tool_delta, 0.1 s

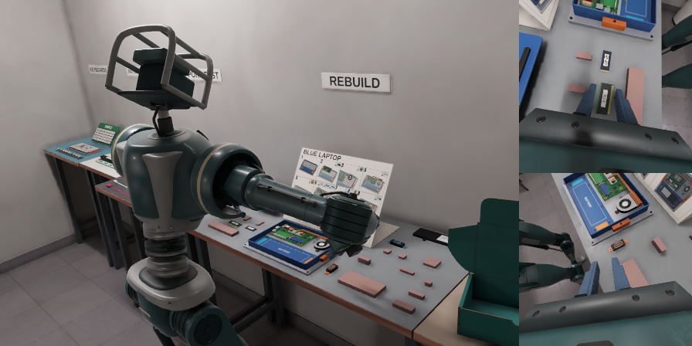R 148 700 1171, -30 76 57, 88 0 47, 23. L -183 769 1652, 41 79 -46, -75 1 -66, 34. Base. Camera 811, -4 34 94, 99 11 0

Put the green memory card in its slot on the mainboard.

L497501503500500499500 B500500500
